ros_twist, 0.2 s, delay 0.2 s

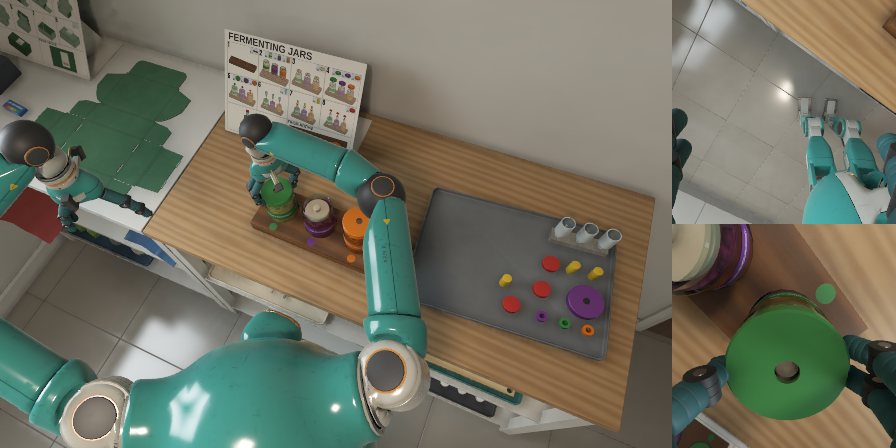R 539 -36 130, -1 0 -100, -35 94 0, 72, tips 0 -43 145, 12 46 146, -12 45 146. L 396 272 341, 0 0 -100, 0 -100 0, 126, tips 0 75 145, 12 -74 147, -12 -74 147. Base. Camera -73 -181 1088, 46 1 -89, -11 -99 -7

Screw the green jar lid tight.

right_twist: {linear: {x: 0.000, y: 0.000, z: 0.000}, angular: {x: 0.00, y: 0.00, z: 0.00}}
right_gripper: {position: 0.078}
right_thumb: {thumb_x: 0.000, thumb_y: -0.016, thumb_z: 0.000}
right_index: {index_x: 0.000, index_y: 0.016, index_z: 0.000}
right_middle: {middle_x: 0.000, middle_y: 0.015, middle_z: 0.000}
left_twist: {linear: {x: 0.000, y: 0.000, z: 0.000}, angular: {x: 0.00, y: 0.00, z: 0.00}}
left_gripper: {position: 0.126}
left_thumb: {thumb_x: 0.000, thumb_y: 0.000, thumb_z: 0.000}
left_index: {index_x: 0.000, index_y: 0.000, index_z: 0.000}
left_middle: {middle_x: 0.000, middle_y: 0.000, middle_z: 0.000}
cmd_vel: {linear: {x: 0.000, y: 0.000}, angular: {z: 0.00}}
